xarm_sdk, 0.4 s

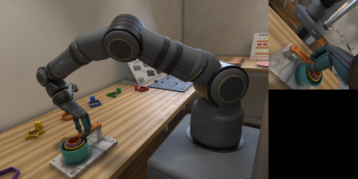R 423 182 947, -3 2 -100, -100 1 3, 13, tips 13 26 104, 20 51 106, 6 52 105. Base. Camera -19 465 1254, 57 -75 -33, -81 -58 -7
arm.set_servo_cartesian([423.3, 182.0, 946.9, 178.5, 1.0, -90.6])
arm.set_gripper_position(136)
arm.move_thumb(12.7, 26.1, 104.4)
arm.move_index(19.8, 51.3, 105.8)
arm.move_middle(5.6, 52.0, 105.0)
base.move(0.0, 0.0, 0.0)

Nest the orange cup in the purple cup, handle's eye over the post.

arm.set_servo_cartesian([423.2, 181.8, 956.8, 178.5, 1.1, -90.6])
arm.set_gripper_position(195)
arm.move_thumb(12.5, 22.7, 104.7)
arm.move_index(20.1, 54.6, 105.7)
arm.move_middle(5.2, 54.3, 105.4)
